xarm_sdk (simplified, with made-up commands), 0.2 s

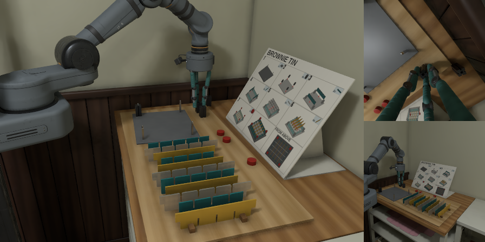R 657 35 47, 0 0 -100, 30 95 0, 26. Base. Camera -9 -873 470, 50 77 -41, 84 -54 0
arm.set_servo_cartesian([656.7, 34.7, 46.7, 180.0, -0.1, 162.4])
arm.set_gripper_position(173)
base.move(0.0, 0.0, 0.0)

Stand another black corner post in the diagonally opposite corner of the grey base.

arm.set_servo_cartesian([656.7, 34.7, 49.2, 180.0, -0.1, 162.4])
arm.set_gripper_position(1)
